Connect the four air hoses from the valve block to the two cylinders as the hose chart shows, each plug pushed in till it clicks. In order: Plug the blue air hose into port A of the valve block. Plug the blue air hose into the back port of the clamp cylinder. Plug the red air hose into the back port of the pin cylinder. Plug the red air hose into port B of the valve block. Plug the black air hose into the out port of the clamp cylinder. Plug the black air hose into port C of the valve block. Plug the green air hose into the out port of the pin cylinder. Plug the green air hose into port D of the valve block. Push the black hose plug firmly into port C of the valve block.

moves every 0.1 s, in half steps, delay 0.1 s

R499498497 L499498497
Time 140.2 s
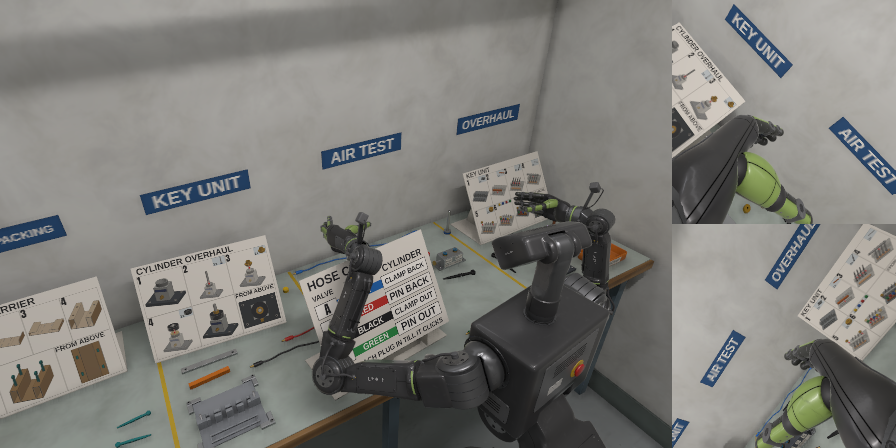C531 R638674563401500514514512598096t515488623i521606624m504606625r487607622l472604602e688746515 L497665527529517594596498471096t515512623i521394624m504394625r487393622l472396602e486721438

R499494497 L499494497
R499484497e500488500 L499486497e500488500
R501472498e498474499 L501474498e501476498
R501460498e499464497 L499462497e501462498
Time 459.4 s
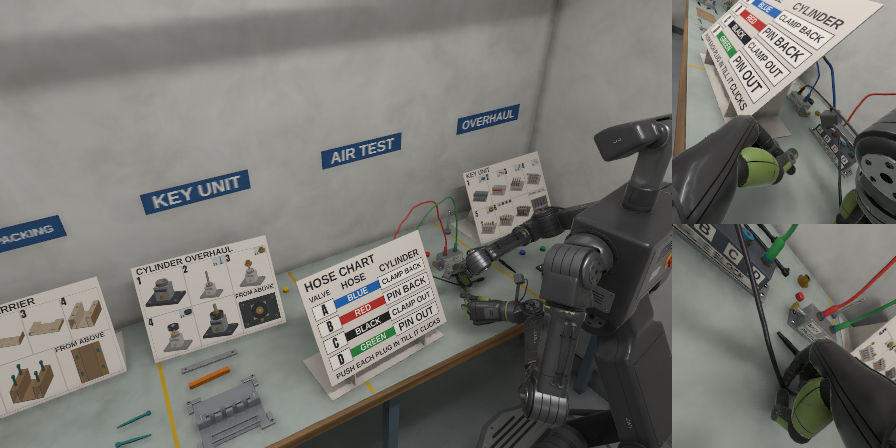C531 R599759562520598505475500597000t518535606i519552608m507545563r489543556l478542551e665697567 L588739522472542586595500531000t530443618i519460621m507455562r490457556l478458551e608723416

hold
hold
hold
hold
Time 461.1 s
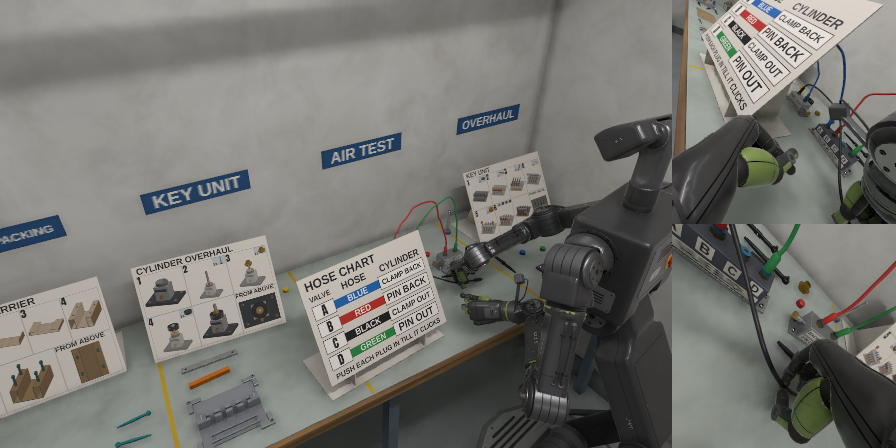C531 R595756563513599502474502596000t518535606i520551608m507545563r489543556l478542551e665696568 L588739522472542586595500531000t530443618i519460621m507455562r490457556l478458551e608723416

R464444503485494537500
R465442501483492543500e534492533
R466440500483492545500e540494530
R471440497481492548500e547504527
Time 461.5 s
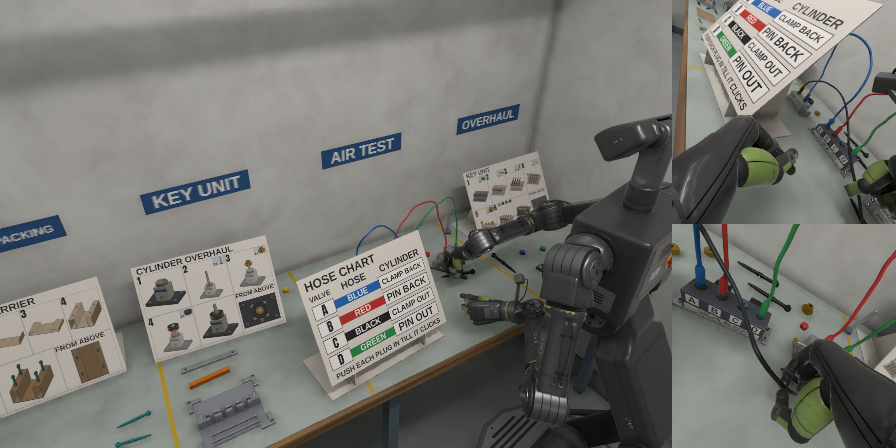C531 R586745564487599492468504595000t518535606i520551608m507545563r489543556l478542551e671694574 L588739522472542586595500531000t530443618i519460621m507455562r490457556l478458551e608723416

R476440495478492551500e555510524
R479444494478490551500 Li506526481
R478442496480490552500
R481444495480490552500
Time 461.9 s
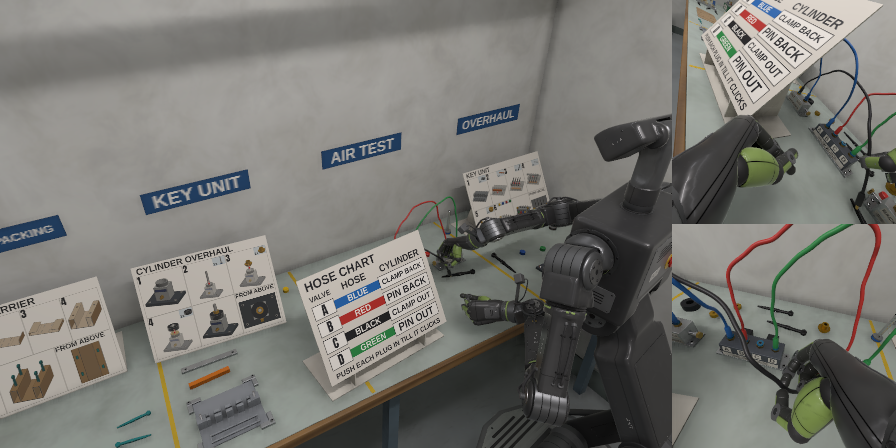C531 R578733563454586476461505592000t518535606i520551608m507545563r489543556l478542551e682696579 L588739522472542586595500531000t530443618i519460621m507455562r490457556l478458551e608723416

R483444493478492551500
R488448493479492548500
R490452494483492543500e533522492
R491464495487494534500
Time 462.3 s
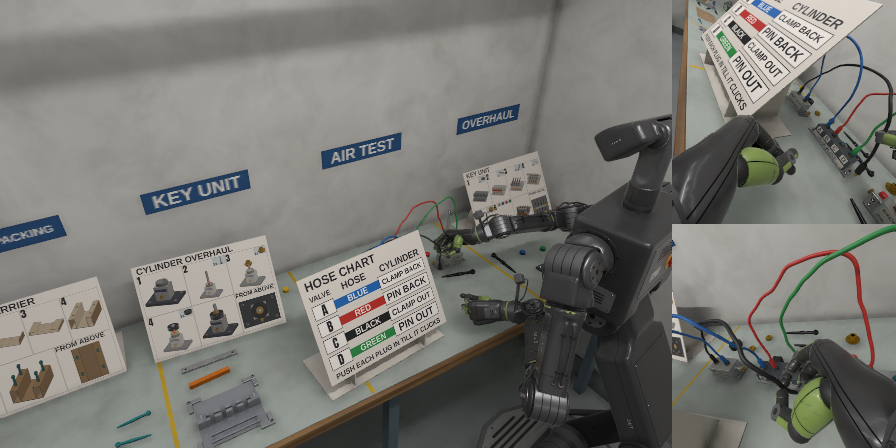C531 R573719561427556459452502588000t518535606i520551608m507545563r489543556l478542551e693703578 L588739522472542586595500531000t530443618i519460621m507455562r490457556l478458551e608723416

R495476496491496522500
R499488497496498511500
hold
R501498498499500502500
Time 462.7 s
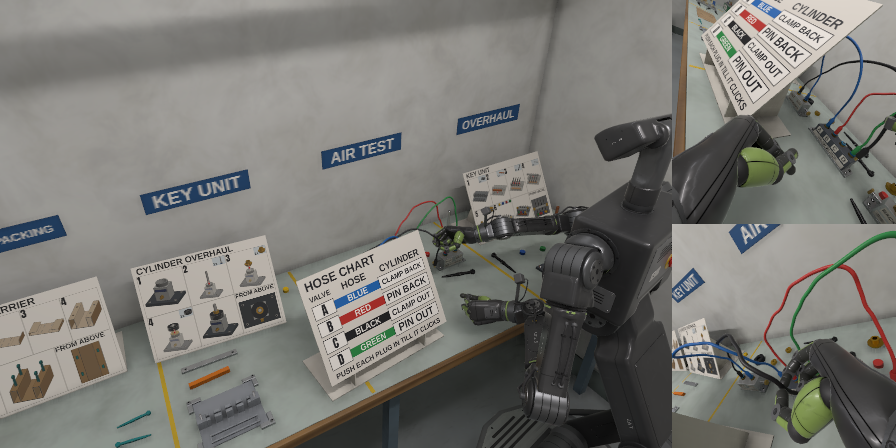C531 R571714560422543455450500587000t518535606i520551608m507545563r489543556l478542551e695705577 L588739522472542586595500531000t530443618i519460621m507455562r490457556l478458551e608723416

hold
R503496499
hold
hold
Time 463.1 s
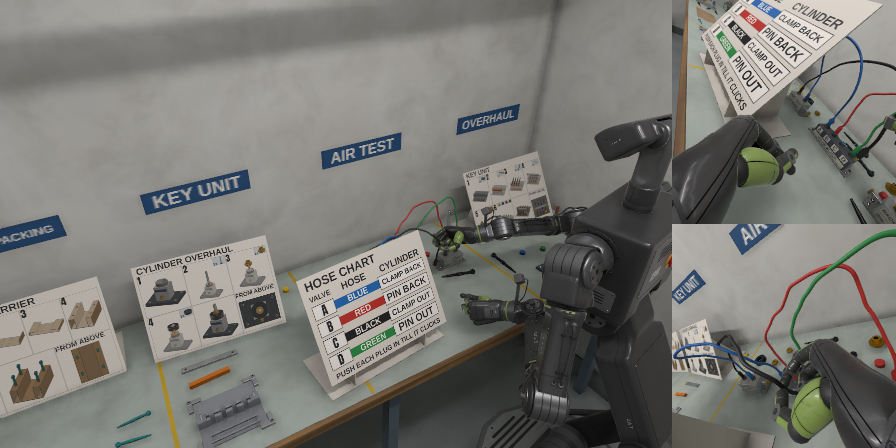C531 R571714560422542455450500587000t518535606i520551608m507545563r489543556l478542551e695705577 L588739522472542586595500531000t530443618i519460621m507455562r490457556l478458551e608723416

hold
hold
L493492523t494477485i506526482
L483486549500502500500t491488493i503515491m500500503r500501502l501501501e488518547
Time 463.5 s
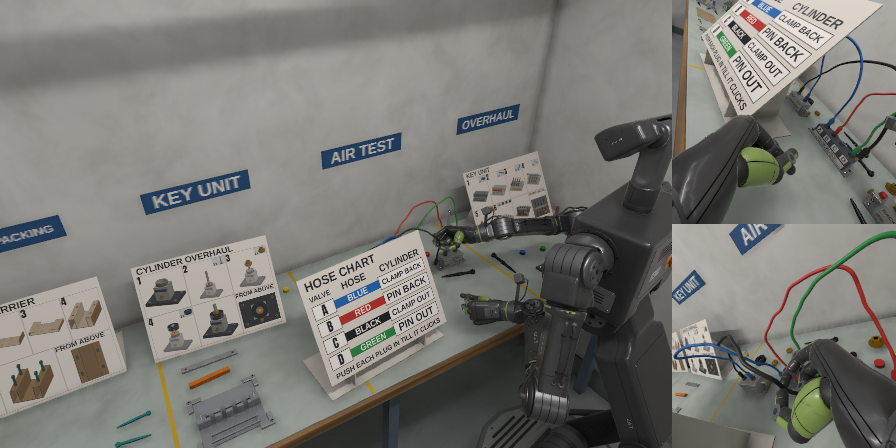C531 R571714560422542455450500587000t518535606i520551608m507545563r489543556l478542551e695705577 L588739522472542586595500531000t530443618i519460621m507455562r490457556l478458551e608724417

L475480570500504500500t488513503i499491501m500501506r500503504l501503503e481522566
L471478581500504500500t486525505i497477504m500501510r500502508l501502507e482522574
L469476585500504500500t489527505i496473504m500501509r500501507e486520580
L473476580499504502500t490528506i497475505e485514578
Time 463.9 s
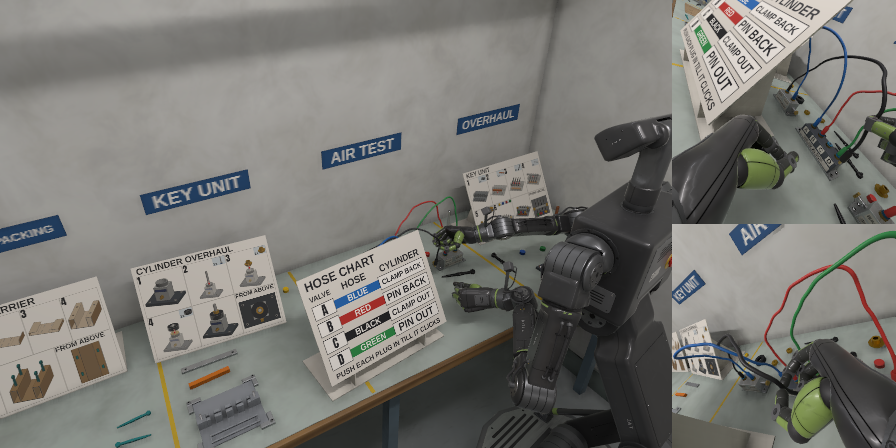C531 R571714560422542455450500587000t518535606i520551608m507545563r489543556l478542551e695705577 L582735538474542587596500529000t527452620i517451622m507456570r490460562l479461556e604728433

L480480563t492516502r500500502l500500502
L484484545500502500500r500500501
L491490522l500500501
hold
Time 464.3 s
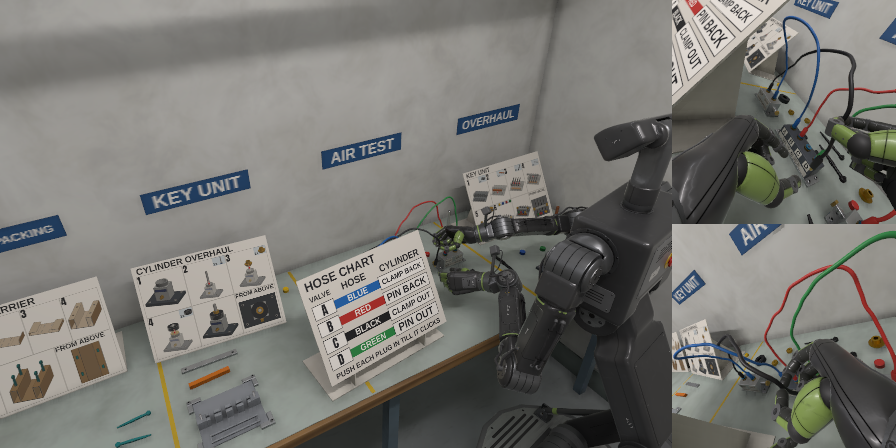C531 R571714560422542455450500587000t518535606i520551608m507545563r489543556l478542551e695705577 L578732550475542587596500527016t516475624i515432626m507457574r490460565l479461559e603729442

R501498498
hold
hold
hold
